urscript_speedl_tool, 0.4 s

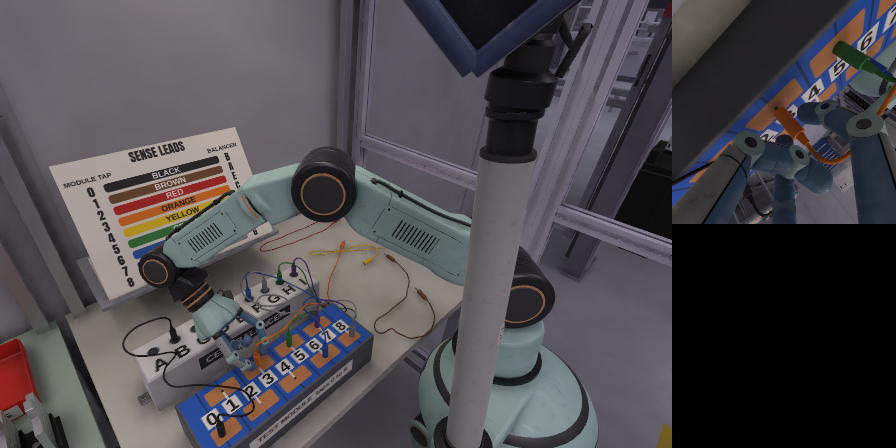R -151 627 470, 62 73 -27, 67 -68 -28, 31, tips 0 28 101, 19 11 146, -19 11 146. Base. Camera 742, 2 54 84, 100 -3 0

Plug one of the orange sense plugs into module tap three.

speedl(in_tool([0.000, 0.004, -0.003, 0.00, 0.00, 0.00]), a=5)
rq_move(204)
set_thumb([0.000, 0.000, 0.003])
set_index([0.000, 0.000, 0.000])
set_middle([0.002, 0.000, 0.001])
set_base([0.000, 0.000, 0.000])
